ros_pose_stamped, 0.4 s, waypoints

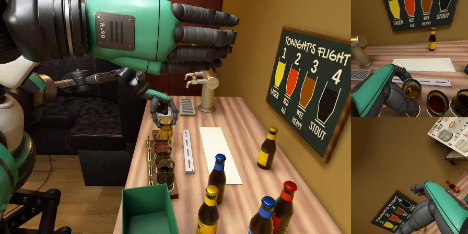R 497 -275 488, 79 61 -4, 61 -79 -6, 96, tips 15 -12 123, 21 106 124, 4 106 125, -13 107 122, -28 104 102. L 578 103 119, 8 -44 -90, -99 -15 -1, 42, tips 15 -17 124, 24 -74 125, 7 -73 125, -10 -42 56, -22 -41 51. Base. Camera 375 -580 509, 29 84 -46, 95 -32 3
right_pose: {position: {x: 0.4966, y: -0.2751, z: 0.4882}, orientation: {x: -0.690, y: -0.212, z: -0.648, w: 0.244}}
right_gripper: {position: 0.0960}
right_thumb: {thumb_x: 0.0149, thumb_y: -0.0120, thumb_z: 0.1231}
right_index: {index_x: 0.0211, index_y: 0.1056, index_z: 0.1242}
right_middle: {middle_x: 0.0039, middle_y: 0.1063, middle_z: 0.1253}
right_ring: {ring_x: -0.0126, ring_y: 0.1067, ring_z: 0.1216}
right_little: {little_x: -0.0282, little_y: 0.1044, little_z: 0.1022}
left_pose: {position: {x: 0.5779, y: 0.1029, z: 0.1188}, orientation: {x: 0.737, y: -0.637, z: 0.175, w: 0.144}}
left_gripper: {position: 0.0417}
left_thumb: {thumb_x: 0.0149, thumb_y: -0.0169, thumb_z: 0.1243}
left_index: {index_x: 0.0237, index_y: -0.0739, index_z: 0.1252}
left_middle: {middle_x: 0.0066, middle_y: -0.0733, middle_z: 0.1252}
left_ring: {ring_x: -0.0104, ring_y: -0.0420, ring_z: 0.0563}
left_little: {little_x: -0.0218, little_y: -0.0413, little_z: 0.0515}
base: {forward: 0.0000, left: 0.0000, turn_left: 0.000}

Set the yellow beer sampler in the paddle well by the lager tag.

right_pose: {position: {x: 0.4969, y: -0.2756, z: 0.4875}, orientation: {x: -0.690, y: -0.211, z: -0.648, w: 0.243}}
left_pose: {position: {x: 0.5576, y: 0.1181, z: 0.1128}, orientation: {x: 0.723, y: -0.653, z: 0.172, w: 0.147}}
left_gripper: {position: 0.0269}
left_thumb: {thumb_x: 0.0162, thumb_y: -0.0356, thumb_z: 0.1212}
left_index: {index_x: 0.0225, index_y: -0.0645, index_z: 0.1240}
left_middle: {middle_x: 0.0064, middle_y: -0.0647, middle_z: 0.1229}
left_ring: {ring_x: -0.0106, ring_y: -0.0422, ring_z: 0.0558}
left_little: {little_x: -0.0211, little_y: -0.0405, little_z: 0.0524}
base: {forward: -0.0001, left: 0.0002, turn_left: 0.000}
